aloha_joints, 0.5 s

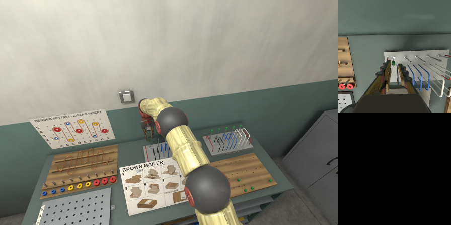R joints -9 51 20 53 0 56 9, 793 119 1022, -1 0 -100, 0 -100 0, 23. Torso joints 399. Base. Camera 66 173 1897, 72 -19 -67, -25 -97 0
[-0.154, 0.892, 0.344, 0.932, -0.001, 0.972, 0.159, 0.17, 0.399, 0.000, 0.000, 0.000]

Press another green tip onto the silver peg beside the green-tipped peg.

[-0.057, 0.679, 0.416, 1.129, -0.001, 0.917, 0.062, 0.17, 0.399, 0.000, 0.000, 0.000]
